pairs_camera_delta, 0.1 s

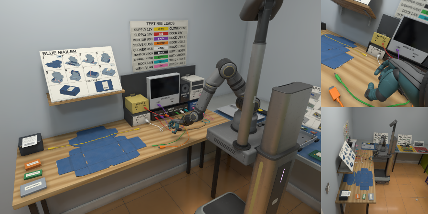R 66 154 1328, -46 84 30, -45 -51 73, 14, tips 14 21 91, 14 59 92, 5 36 62. Base. Camera 753, -1 -92 -40

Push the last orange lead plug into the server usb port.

position x=-13 y=+30 z=-26 rotation rx=-6.5 ry=+6.8 rz=+5.9 grip=-1 thumb thumb_x=-1 thumb_y=+0 thumb_z=+0 index index_x=+0 index_y=+0 index_z=+0 middle middle_x=+0 middle_y=+0 middle_z=+0
